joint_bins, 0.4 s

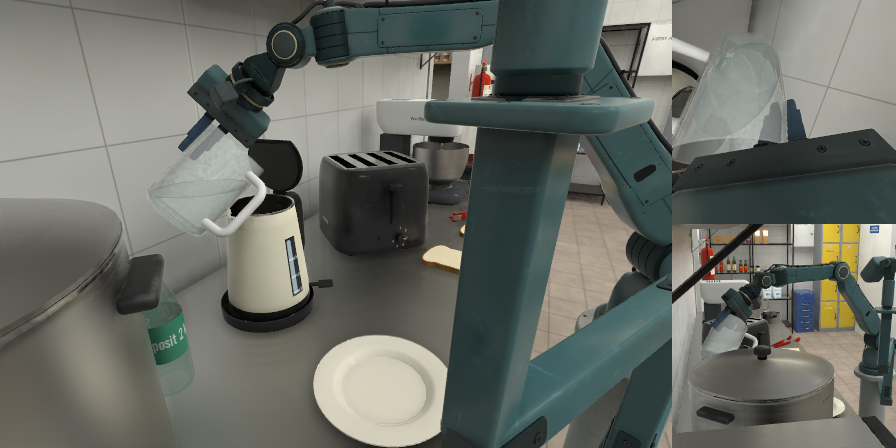R joints -39 33 65 0 31 73, 546 450 320, 60 50 -63, 28 61 74, 10. Camera -41 648 412, 71 -60 -37, -65 -76 -2

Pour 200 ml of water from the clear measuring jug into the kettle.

138 114 170 107 69 145 0
